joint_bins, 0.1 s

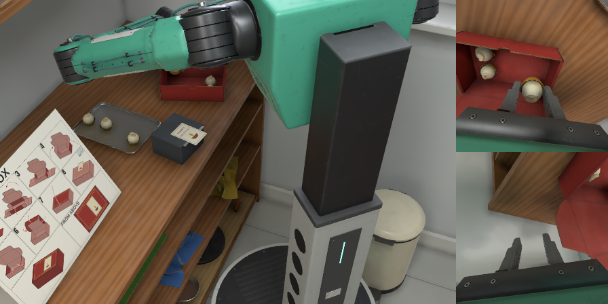R joints 71 32 -108 111 10 -69 100, 601 -82 976, 75 10 -65, -10 99 4, 38. L joints 57 42 -81 98 55 -67 35, 608 195 927, 25 -10 -96, 40 92 1, 40. Torso joints 806. Base. Camera -883 567 1999, 68 -25 -69, -35 -94 -1

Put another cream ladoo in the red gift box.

128 128 128 128 128 128 128 89 127 119 126 120 125 129 131 91 128 128 128 128
